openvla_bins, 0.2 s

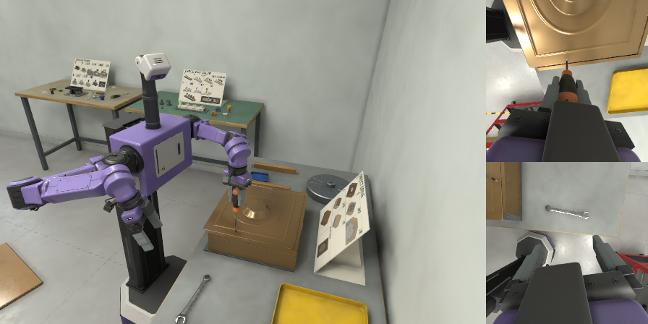R -281 227 969, 34 83 44, -3 47 -88, 94. L -24 143 1176, -3 89 46, 82 28 -50, 30. Base. Camera 941, 3 -88 -47

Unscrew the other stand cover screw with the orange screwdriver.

128 128 128 128 128 128 255 128 130 129 128 128 128 0 128 128 128
